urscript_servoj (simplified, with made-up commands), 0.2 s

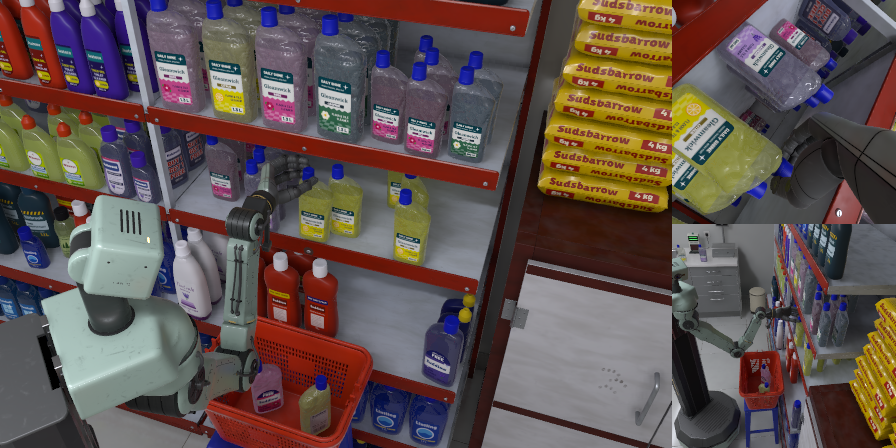R joints -48 36 119 -11 -67 -84, 604 462 1279, 100 2 -4, -2 100 0, 25, tips 20 37 148, 27 81 150, 5 80 150, -16 76 145. Torso joints 609. Base. Camera -6 -753 2247, 38 67 -64, 87 -50 0
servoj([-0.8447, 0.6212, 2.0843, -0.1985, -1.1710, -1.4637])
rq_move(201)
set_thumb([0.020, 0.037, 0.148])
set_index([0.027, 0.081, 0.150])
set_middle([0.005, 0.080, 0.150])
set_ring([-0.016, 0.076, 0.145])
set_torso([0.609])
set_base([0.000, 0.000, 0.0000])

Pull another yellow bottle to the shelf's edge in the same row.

servoj([-0.8062, 0.6194, 2.0920, -0.1658, -1.1721, -1.4861])
rq_move(234)
set_thumb([0.020, 0.068, 0.135])
set_index([0.026, 0.060, 0.143])
set_middle([0.005, 0.070, 0.145])
set_ring([-0.016, 0.076, 0.146])
set_base([0.000, 0.000, -0.0003])
